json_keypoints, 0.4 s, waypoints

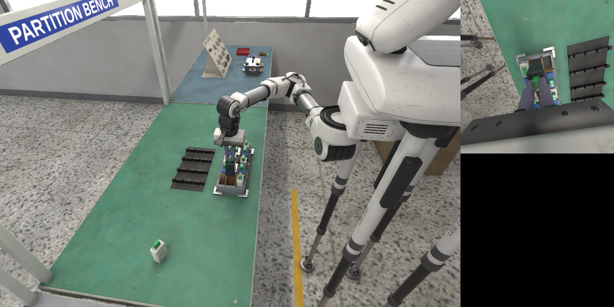R 596 -56 191, 0 0 -100, 100 0 0, 12. Base. Camera 459 695 852, 14 -75 -64, -99 -16 -2
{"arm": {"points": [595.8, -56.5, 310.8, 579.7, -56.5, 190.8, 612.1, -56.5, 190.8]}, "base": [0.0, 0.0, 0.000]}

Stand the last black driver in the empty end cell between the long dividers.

{"arm": {"points": [594.1, -57.1, 270.9, 583.8, -57.4, 150.9, 604.2, -57.4, 150.9]}}
